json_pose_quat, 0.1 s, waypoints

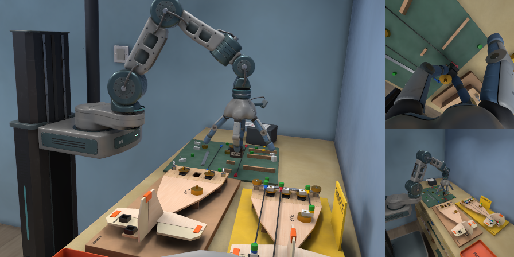R 571 69 905, 1 0 -100, 8 -100 0, 16, tips 0 -16 158, 109 0 150, 0 19 158, -109 0 149. Base. Camera 848 -1126 1254, -34 91 -24, 93 35 4
{"arm": {"position": [0.571, 0.069, 0.905], "rotation": [0.001, -0.999, -0.039, -0.004], "gripper": 0.016, "thumb": [0.000, -0.016, 0.158], "index": [0.109, 0.000, 0.150], "middle": [0.000, 0.019, 0.158], "ring": [-0.109, 0.000, 0.149]}, "base": [0.000, 0.000, 0.000]}

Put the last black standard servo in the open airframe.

{"arm": {"position": [0.555, 0.033, 0.910], "rotation": [0.002, -0.981, -0.195, -0.003], "gripper": 0.002, "thumb": [0.000, -0.012, 0.156], "middle": [0.000, 0.012, 0.155]}}
